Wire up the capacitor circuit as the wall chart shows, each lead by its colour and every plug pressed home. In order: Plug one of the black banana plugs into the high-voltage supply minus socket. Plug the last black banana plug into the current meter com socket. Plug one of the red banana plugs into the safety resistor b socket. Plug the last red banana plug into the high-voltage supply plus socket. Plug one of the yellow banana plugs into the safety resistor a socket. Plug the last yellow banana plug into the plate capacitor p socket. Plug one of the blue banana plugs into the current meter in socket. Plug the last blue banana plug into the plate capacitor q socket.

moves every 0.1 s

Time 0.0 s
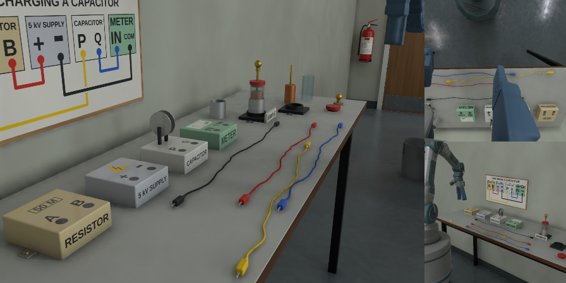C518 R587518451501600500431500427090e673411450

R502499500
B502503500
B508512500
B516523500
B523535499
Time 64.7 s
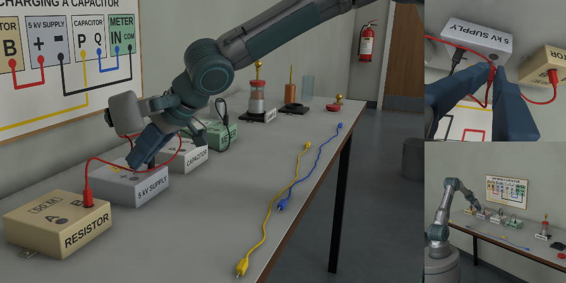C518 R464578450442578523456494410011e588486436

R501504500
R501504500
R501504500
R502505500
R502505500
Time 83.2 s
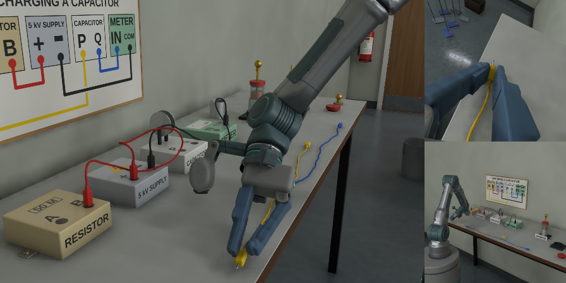C518 R513591392471564429406495534011e596480437

R501484500
hold
hold
hold
R501497500
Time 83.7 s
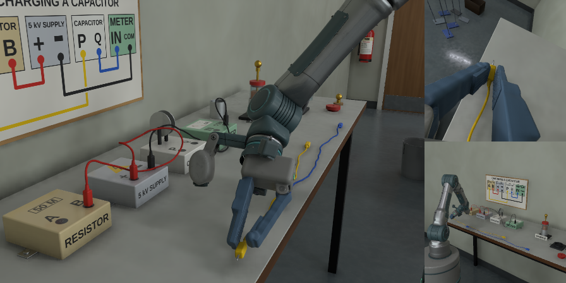C518 R513588392471564429406495533011e598478437

R499493501501499501500
R496488501502498502500
R491483503506496503500
R487480505510494504500
R482480506513491505500
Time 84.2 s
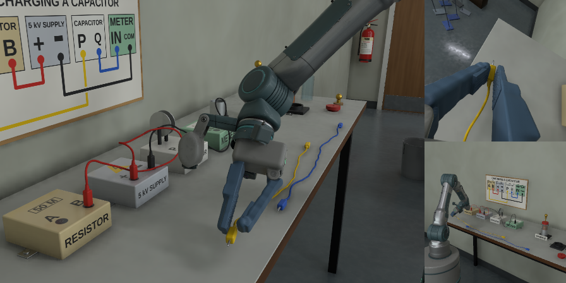C518 R508582394473570433404488526011e600477437

R480482506515490506500
R477485506516489507500
R476486507517489507500
R476487507517489507500
R476487506516489507500
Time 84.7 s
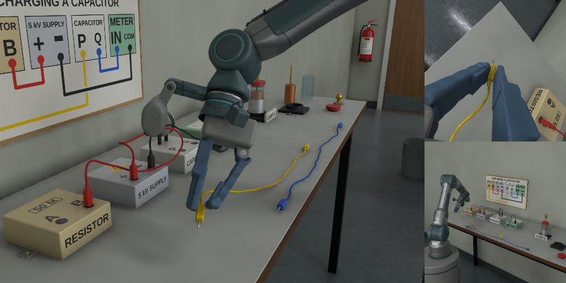C518 R496575397476583450404473501011e597479434

R475487506516489507500
R475489506516489507500
R474489505517489507500
R474489505517489507500
R473489505517489507500
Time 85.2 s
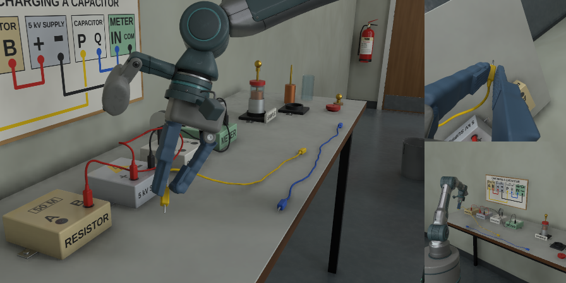C518 R483570400475592470410467473011e591483430

R474490505516489507500
R473489504516489508500
R473490504516489508500
R473491504516489508500
R473491504516489507500
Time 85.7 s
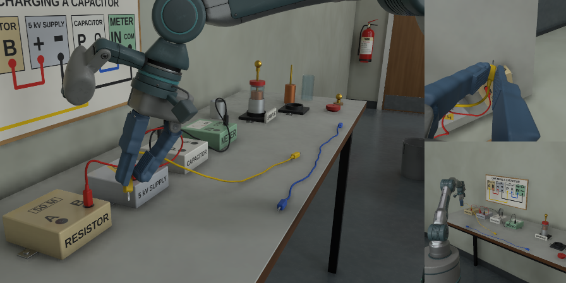C518 R468566402468594490422468447011e583490425

R472492504517489507500
R472493504517489507500
R472495503517489508500
R472496503516489508500
R472501502516489508500
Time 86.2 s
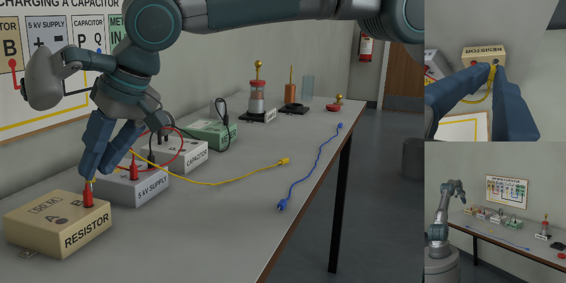C518 R454564404457590509438478425011e575500419

R473505502516489507500
R477511503516489507500
R482515503516489507500
R488519501513491507500
R493520500510493505500
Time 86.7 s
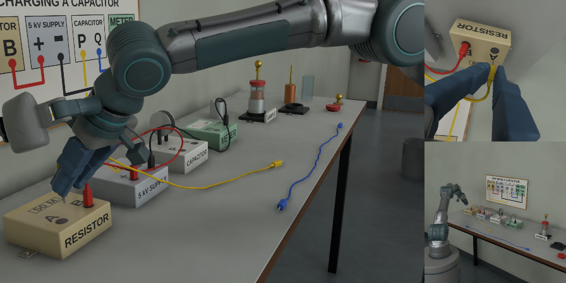C518 R443572405445580522454493412011e571508415

R497516501506496503500
R499510501503498502500
R501504500501499501500
hold
hold
hold
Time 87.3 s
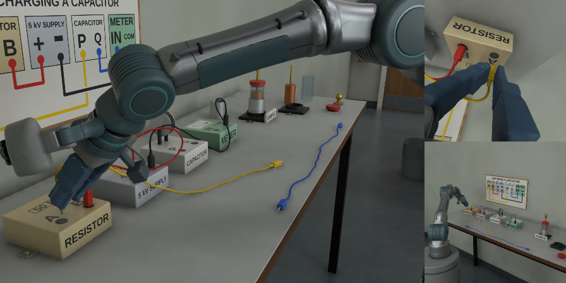C518 R442576405443578524457496410011e570508414

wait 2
R501500501
R500501501
R500503501
R501504500
R502504500
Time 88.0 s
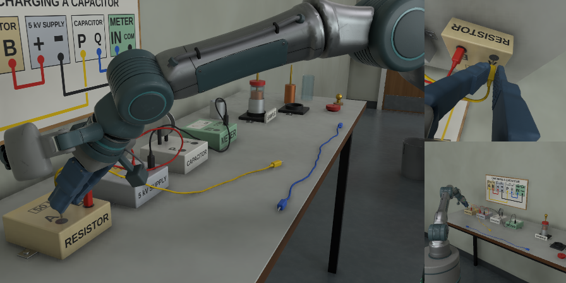C518 R442578405443578524457496410011e570509414

R502504500
R502504500
R501504500
R501504500
R502506501
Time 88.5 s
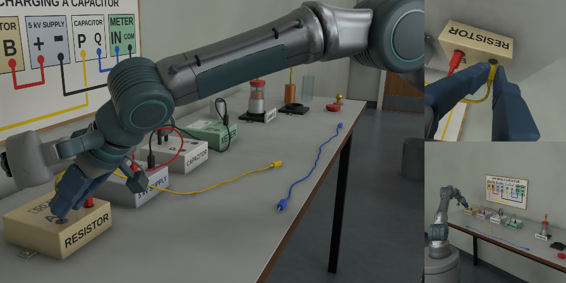C518 R442580405442578524457496410011e569510414

R502506501
R502508501
R502507501
R502509501
R502511501
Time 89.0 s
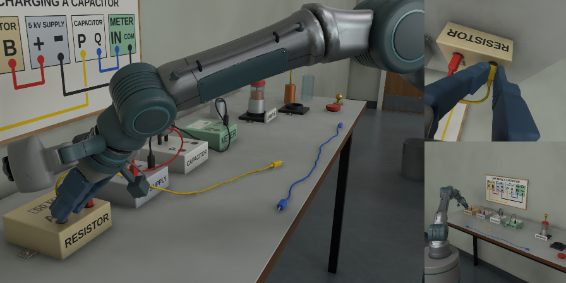C518 R442582405441577524457496410011e569510414

R502513501
R501514501
R502513501
R502516501
R501518501
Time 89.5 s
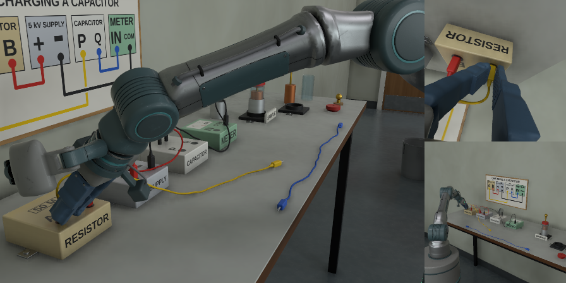C518 R442583405441577524457495410011e569510413

R501499500500500499500
R501499500500500498500
hold
hold
hold
hold
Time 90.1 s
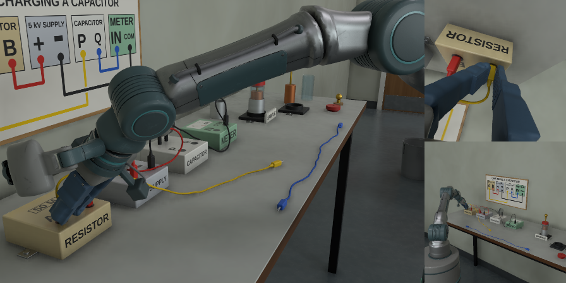C518 R442583405442578525457496410011e569510413

R502498501499500499500
R502496501
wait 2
R502498501
R502500501501500500512
hold
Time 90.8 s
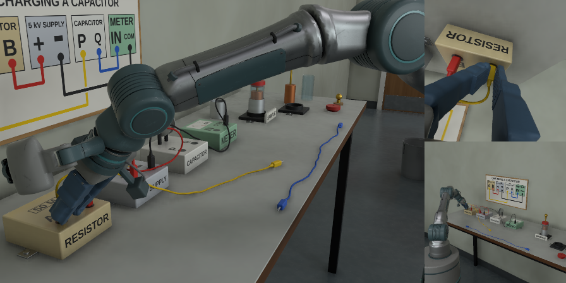C518 R442583405443578524457496410011e569510414

hold
hold
hold
R502498499
R503495498
R507489495
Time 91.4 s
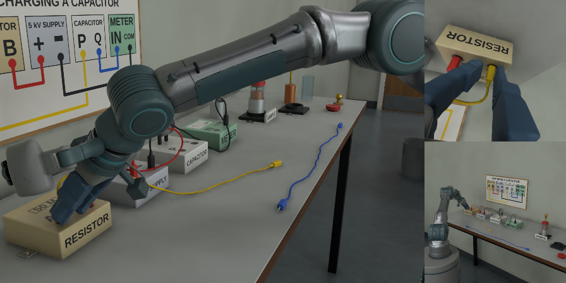C518 R442583405443578524457496410023e569510413

R512483494
R520476494500499499500
R527472498500498497500
R534471506501496493500
R539475514502494489500
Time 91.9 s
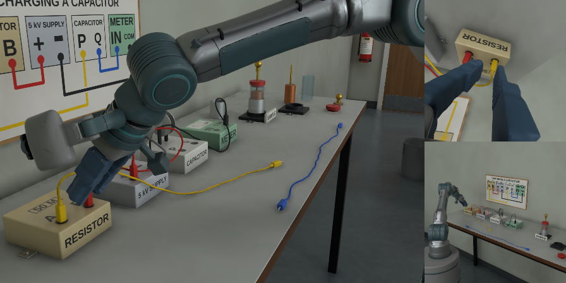C518 R452572404445580523459499409023e577499414

R541482523502491485500
R541487529502490483500
R541492534502490482500
R541495536502490482500
R540498537503489482500
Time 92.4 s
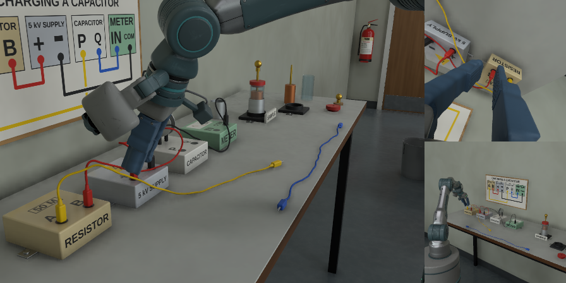C518 R472566418465592519476511403023e587488423

R539499538503489482500
R539501539503489481500
R538501540503490482500
R538502540503490482500
R538502540503490482500
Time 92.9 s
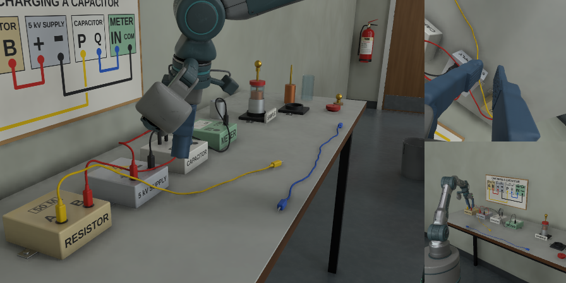C518 R490567437489598519500519402023e591484431

R538503540503490481500
R537504541503490481500
R537504541503490482500
R537504541503489482500
R537505541503489482500
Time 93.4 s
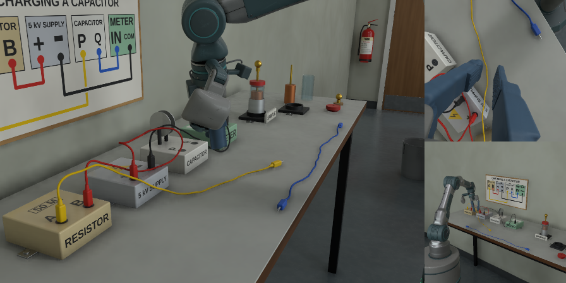C518 R508569456514596524524520405023e591483438

R536506542503490482500
R535506542503490482500
R535507542503489482500
R535508541503489482500
R535509541504489482500
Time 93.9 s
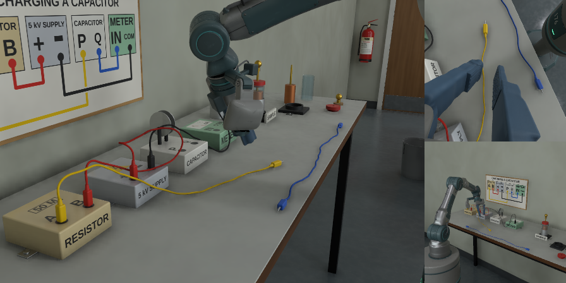C518 R525573477536587532546513412023e591484444

R535510541504490482500
R534512540503490482500
R532517539503489482500
R529521536503489483500
R523525529503491485500
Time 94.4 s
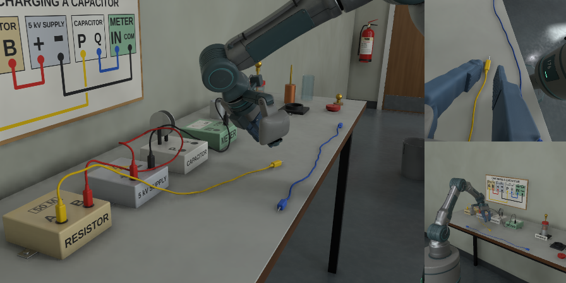C518 R541580496553572544563501423023e588487450

R518525521503493489500
R511520513502496493500
R506513506501498497500
R502505502500499499500
hold
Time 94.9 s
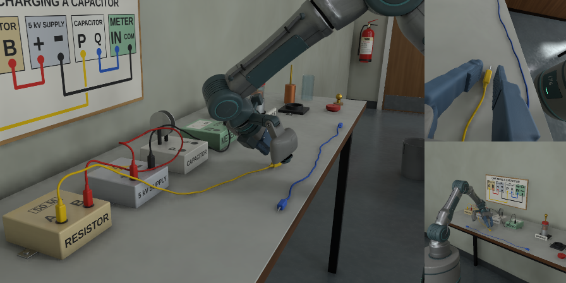C518 R546589502558565550568495427023e584491452

R501499500
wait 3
R502499500
R502501500
R502502500
R502504500
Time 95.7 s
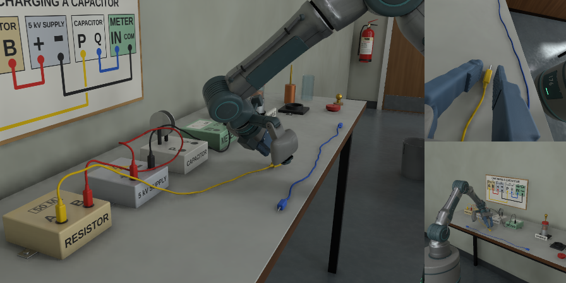C518 R546590502558565550568495427023e583491452

R502504501500499500500
R502504501
R501504500
R501504500
R501504500
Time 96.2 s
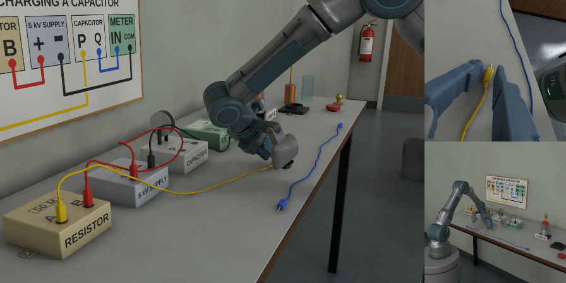C518 R546593502558564550569495428023e582492452

R502504500501500500500
R502504500
R501504500
R501504500
R501504500
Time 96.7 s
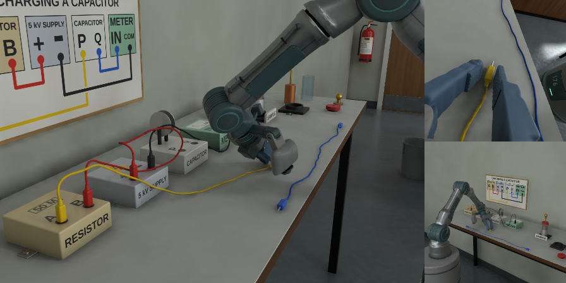C518 R546595502558564551569495428023e581494452

R501503500
R501499500
hold
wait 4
R502499500500500500477
hold
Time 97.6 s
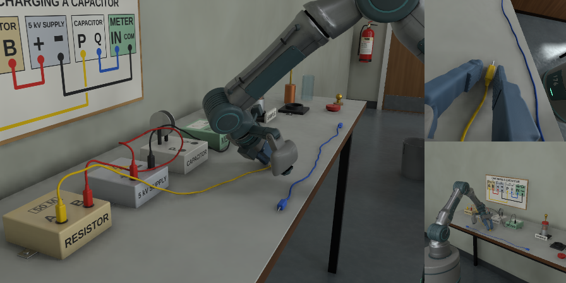C518 R546595502558564551569495428023e581494453

hold
hold
R501498500
R501494500
R501489500
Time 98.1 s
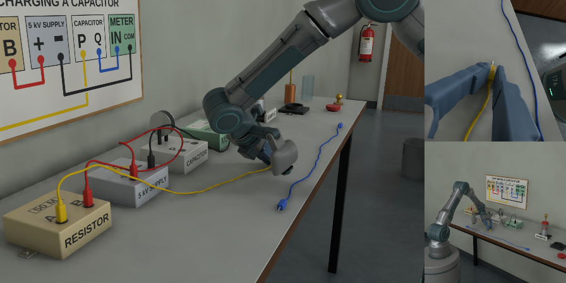C518 R546595502558564551569495428011e581494452

R502481500
R502478500
R501484500
hold
R501499500
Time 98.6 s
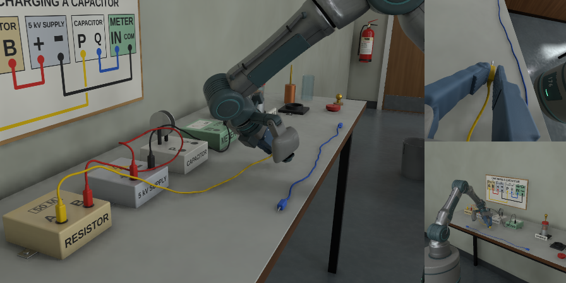C518 R546588502558564551569495428011e584491452

hold
hold
R501495500499500501500
R500491500499501502500
R497485499499503505500
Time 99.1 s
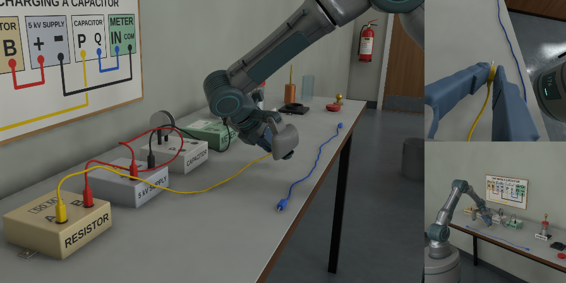C518 R546586502557565550569496427011e585490452

R494480499498505508500
R490478498497507512500
R487479498496508515500
R484482497496509517500
R481484497495510517500
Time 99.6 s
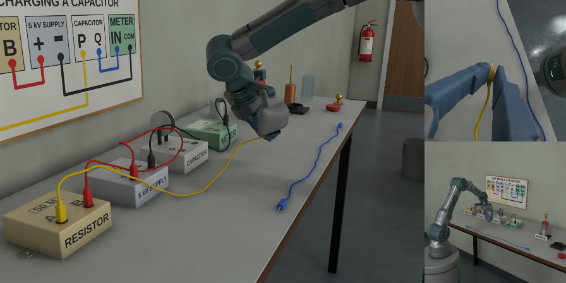C518 R539577501546580539558506419011e591485453

R480486497495510517500
R479487497495509517500
R479487497496509517500
R478488496496509517500
R477489496495510518500
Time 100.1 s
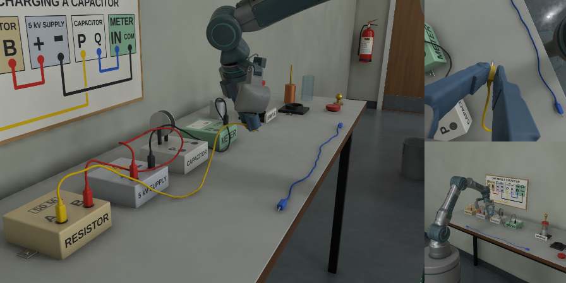C518 R528571499527593526541514410011e596482454

R477489497495510518500
R477490497495510518500
R476491497496509517500
R476491497496509517500
R475491497496509518500
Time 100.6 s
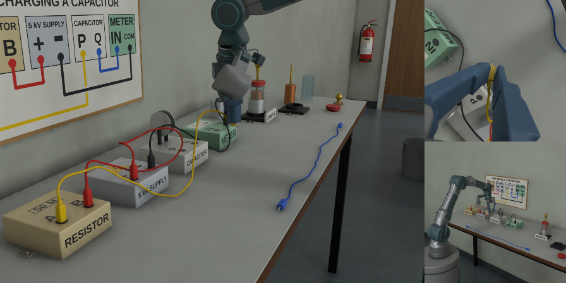C518 R515567498502599516520515403010e600479455

R475491497495510518500
R475492497495510518500
R475493497495509518500
R475495497496509518500
R475497497496509517500
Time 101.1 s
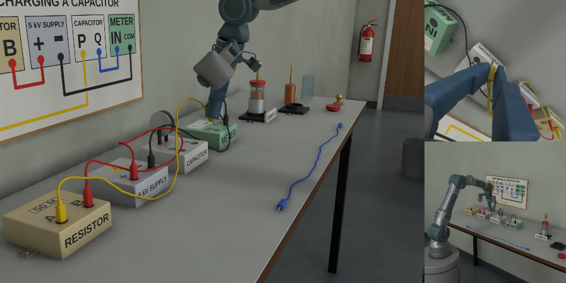C518 R501565496475596511499511401010e603477456

R474499497496509517500
R475502497495509518500
R477505498495510518500
R481510498496510518500
R484515498496509517500
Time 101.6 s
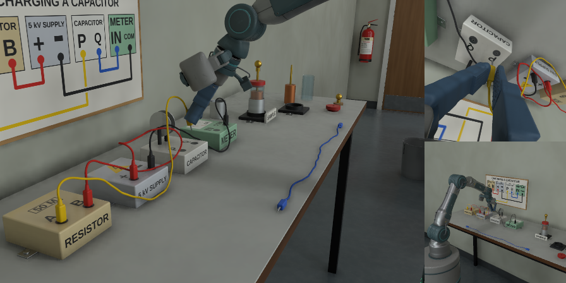C518 R489568495450586510481500402011e604477456

R489518498497508515500
R494519499497506512500
R497516499498504509500
R500512500
R501506500500501502500
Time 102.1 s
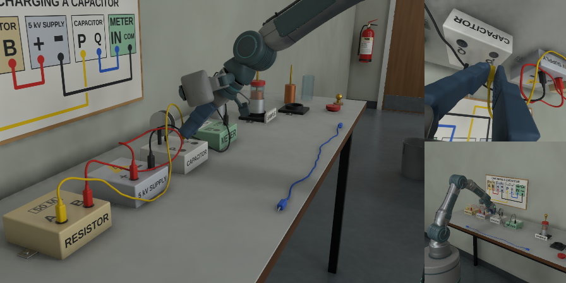C518 R486576495438578512473493404011e603478456

hold
hold
hold
R500500500
R499501500
R498503500
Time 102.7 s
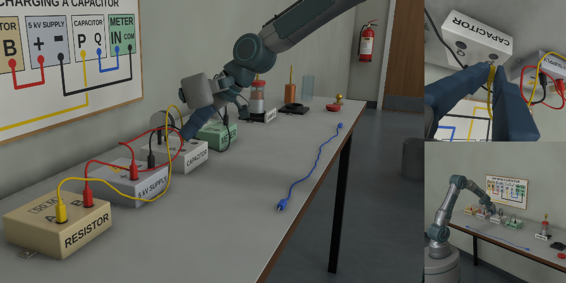C518 R486577495438578512473493404011e602478456

R500503500
R501504500
R502504500
R501504500
R501504500
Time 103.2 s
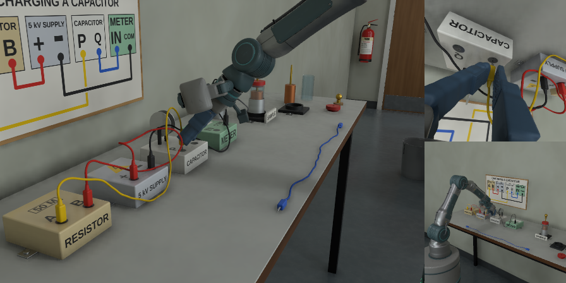C518 R485580495438578512473493404011e601479457

R501504500
R502505500
R502507500
R501508500
R501508500
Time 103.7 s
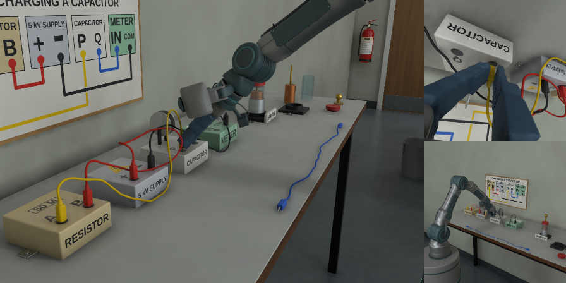C518 R485581495437577512473493404011e600480457

R501509500
R501511500
R501512500
R501511500
R501513500
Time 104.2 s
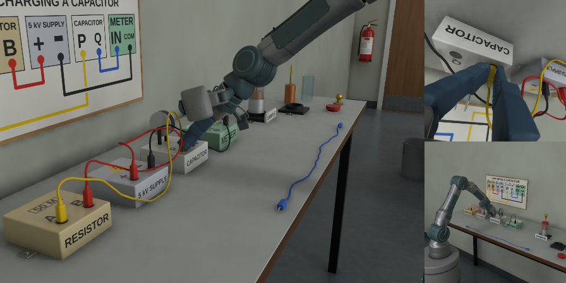C518 R485583495437576512473493404011e599480458

R501515500
R500499500500500500500
R501499500499500498500
hold
hold
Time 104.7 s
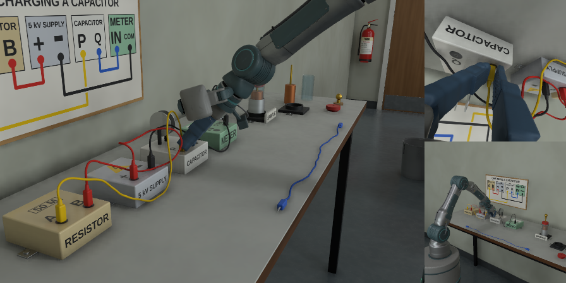C518 R485583495438577512473493404011e599480458

hold
hold
R502498500500500499500
R502497500
hold
hold
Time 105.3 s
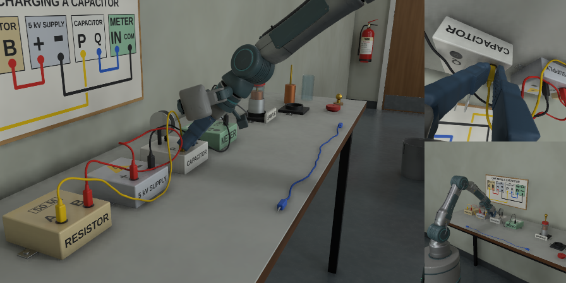C518 R485583495438578512473493404011e600480457

R502498500
R502500500500500500512
hold
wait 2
R501499500
R502498499
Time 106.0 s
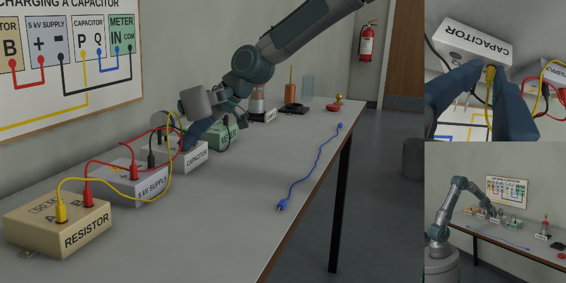C518 R485583495438578512473493404023e599480458

R503495498
R508489496
R513483496
R521477498500499499500
R528473502501498497500
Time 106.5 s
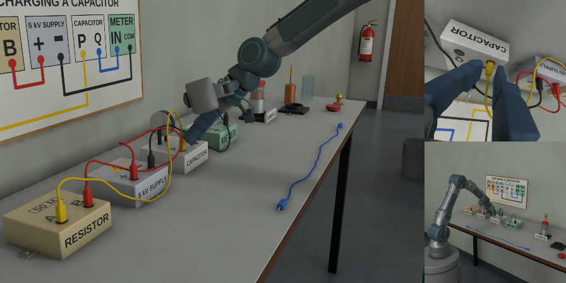C518 R490578494439578512473493404023e605476456

R536473508503495494500
R542477515505493491500
R546483523506490488500
R547488528507489485500
R546492532507488484500
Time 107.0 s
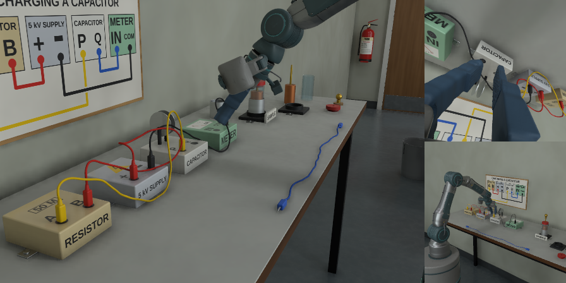C518 R510568502450586511486505401023e618470454

R546495534507489484500
R546497535507489484500
R546498536508488484500
R545500536508488484500
R544501537508488484500
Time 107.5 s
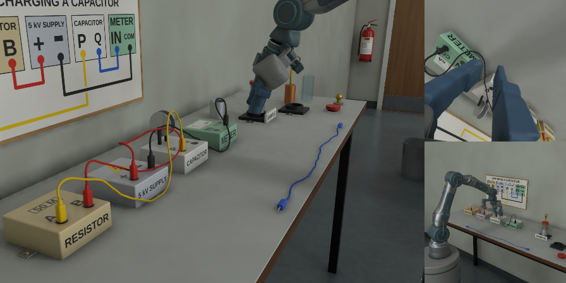C518 R532566519471595514510517402023e623469458

R544501537508489483500
R544502537508489483500
R544502537508489484500
R543503538508488484500
R543503538508488484500
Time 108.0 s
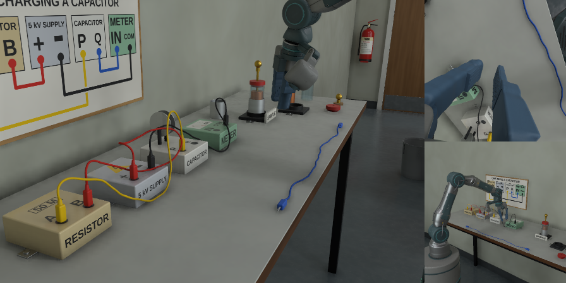C518 R553568537492597522535524409023e624470462

R542504538508488484500
R543504538508489484500
R543504538508489484500
R542504538508488484500
R542505538508488484500
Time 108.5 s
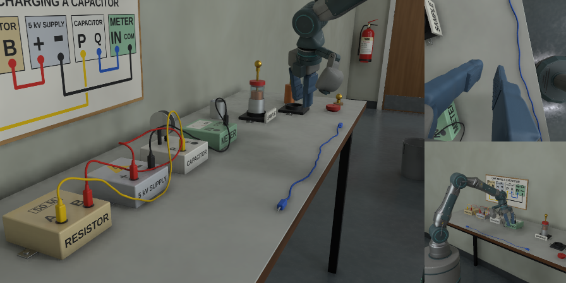C518 R574570556511593535558522422023e624472468

R541506538508488484500
R541507538508488484500
R541507538508488484500
R541508538508489484500
R539510538509488484500
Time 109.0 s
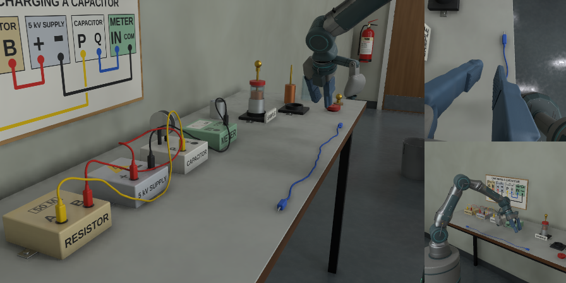C518 R594574575526583549577513438023e625474474

R538513537509488484500
R537517535508488485500
R534520532508489485500
R527524526507490487500
R519525519505492490500
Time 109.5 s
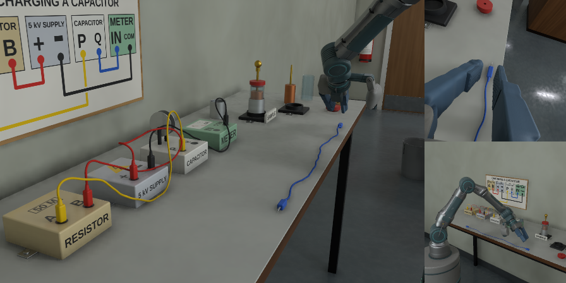C518 R611583592534568565589499455023e626479485

R512520511503495494500
R506514505502498497500
hold
hold
hold
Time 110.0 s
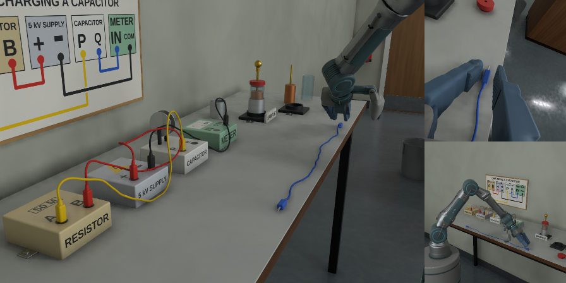C518 R615589595534565568591495459023e625482489

hold
hold
hold
R500499498
hold
R499499498
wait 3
R500499499
R500501499501499500500
